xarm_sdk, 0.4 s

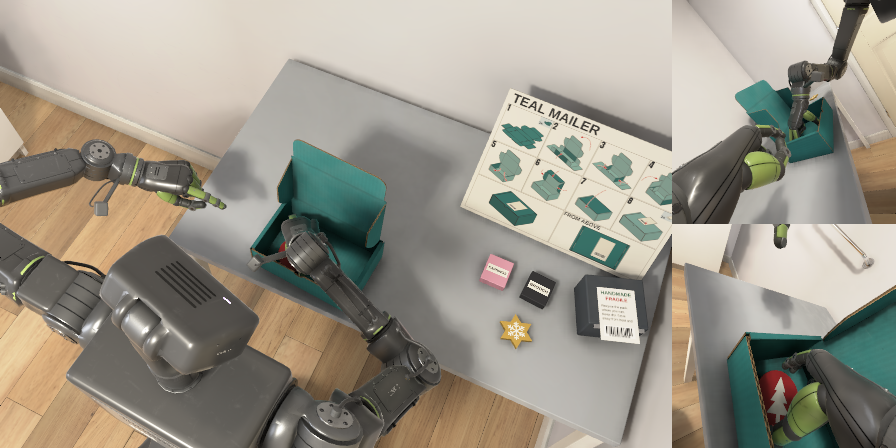R 420 59 817, 3 -4 -100, 73 68 0, 93, tips 15 -6 125, 24 100 125, 6 103 125, -10 40 65, -22 39 58. L 374 266 917, 18 -44 -88, -36 80 -47, 0, tips 33 -78 95, 29 -110 122, 5 -40 64, -10 -38 59, -22 -37 55. Base. Camera -119 -309 2136, 43 22 -88, 47 -88 1
right.set_servo_cartesian([420.4, 58.7, 817.1, -179.8, 3.0, 132.8])
right.set_gripper_position(822)
right.move_thumb(14.9, -6.1, 124.5)
right.move_index(24.1, 100.2, 125.3)
right.move_middle(6.2, 103.2, 125.2)
right.move_ring(-9.7, 39.9, 65.4)
right.move_little(-21.6, 39.3, 58.3)
left.set_servo_cartesian([374.2, 266.1, 917.0, -151.7, -0.7, -156.0])
left.set_gripper_position(0)
left.move_thumb(32.8, -78.3, 94.8)
left.move_index(28.9, -109.8, 121.5)
left.move_middle(5.5, -40.1, 64.1)
left.move_ring(-9.8, -37.8, 59.1)
left.move_little(-22.1, -37.3, 54.7)
base.move(0.0, 0.0, 0.0)

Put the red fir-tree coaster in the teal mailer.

right.set_servo_cartesian([421.0, 58.5, 846.7, -179.6, 3.0, 132.8])
right.set_gripper_position(814)
right.move_thumb(15.5, -5.7, 124.6)
right.move_index(24.1, 100.3, 125.2)
right.move_middle(6.2, 100.5, 125.2)
right.move_ring(-9.7, 40.1, 65.0)
right.move_little(-21.5, 39.3, 59.0)
left.set_servo_cartesian([374.5, 266.1, 916.9, -151.7, -0.6, -156.0])
left.move_thumb(32.5, -78.2, 95.4)
left.move_index(28.3, -109.8, 121.6)
left.move_middle(5.5, -40.1, 64.0)
left.move_ring(-9.7, -37.5, 59.2)
left.move_little(-21.7, -37.6, 55.0)
base.move(0.1, -0.1, 0.0)
